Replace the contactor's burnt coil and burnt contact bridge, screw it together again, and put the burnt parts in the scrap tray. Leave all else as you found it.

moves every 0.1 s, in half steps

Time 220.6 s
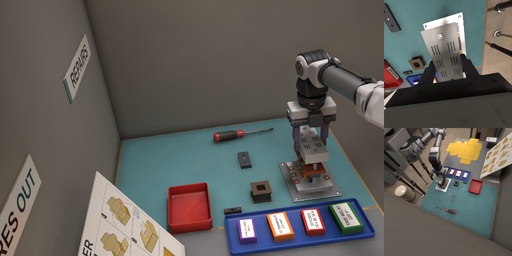C532 R559666472500600500600500505058e592603388

R500518500
R500524500
R498522501
R498516501
R500512500
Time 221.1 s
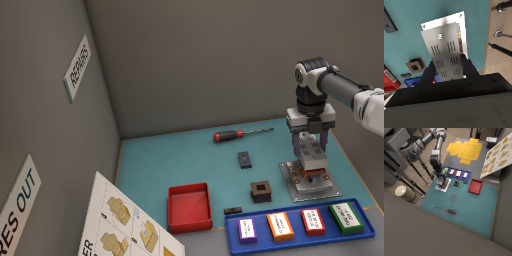C532 R559671472500600500600500505058e591605388

R500508500
R500506500
R500506500
R500506500
R500504500
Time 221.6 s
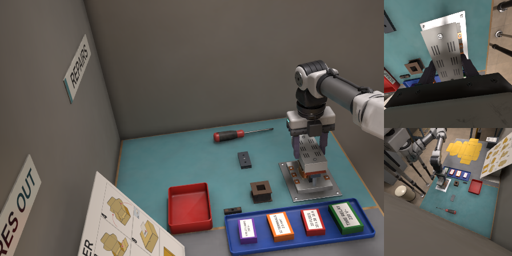C532 R559673472500600500600500505058e591606388

hold
hold
hold
R502504499
R502508499
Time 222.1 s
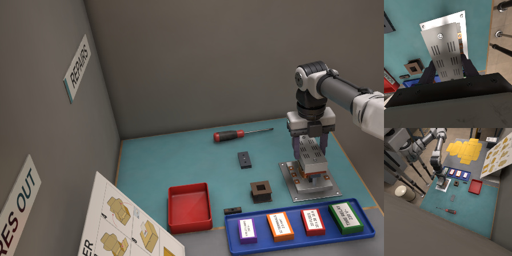C532 R559673472500600500600500505058e590606388

R500510500
R498508501
hold
hold
R500502500500498500516
hold
